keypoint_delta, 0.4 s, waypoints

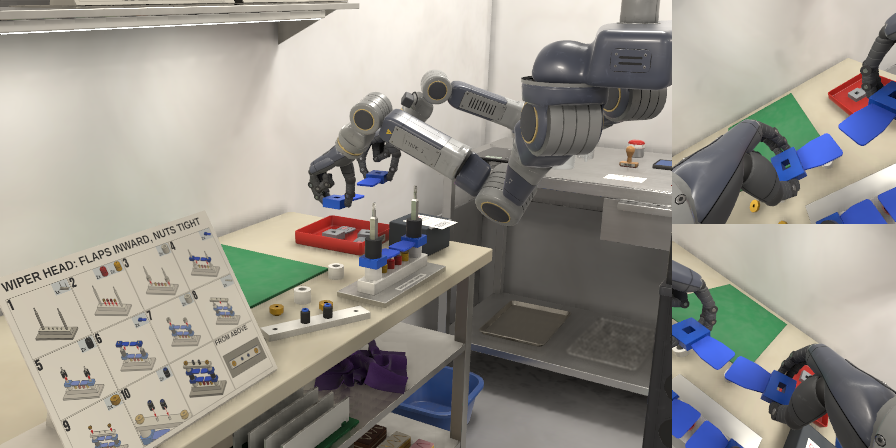R 97 405 1811, -8 98 -17, -91 0 42, 39, tips 15 19 124, 23 72 125, 7 73 125, -10 42 56, -22 42 51. L 0 424 1656, 9 98 17, 84 1 -54, 38, tips 15 -18 124, 23 -72 126, 6 -71 126, -10 -42 56, -22 -42 51. Base. Camera 1509, 0 28 96, 100 0 0

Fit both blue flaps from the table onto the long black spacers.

R572480462482499504514500501t501514497i499492499m500495499r500500500l500500500 L568462468490500505515502489t501485497i499506499m500506498r500499500l501500500 B500500500
